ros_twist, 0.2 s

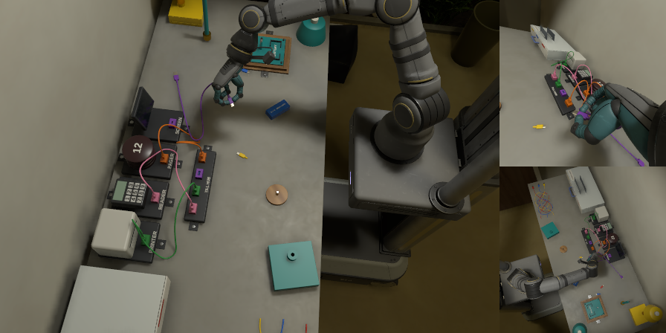R 522 8 156, -23 31 -92, 84 55 -2, 2, tips 15 28 90, 15 47 92, 5 38 52. Base. Camera 437 622 1047, 2 -44 -90, -99 -12 4

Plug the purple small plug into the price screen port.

twist: {linear: {x: 0.114, y: 0.005, z: 0.078}, angular: {x: -0.59, y: -0.37, z: 0.84}}
gripper: {position: 0.000}
thumb: {thumb_x: -0.005, thumb_y: -0.025, thumb_z: 0.020}
index: {index_x: -0.007, index_y: 0.020, index_z: 0.015}
middle: {middle_x: 0.000, middle_y: 0.000, middle_z: 0.000}
cmd_vel: {linear: {x: 0.000, y: 0.000}, angular: {z: 0.00}}
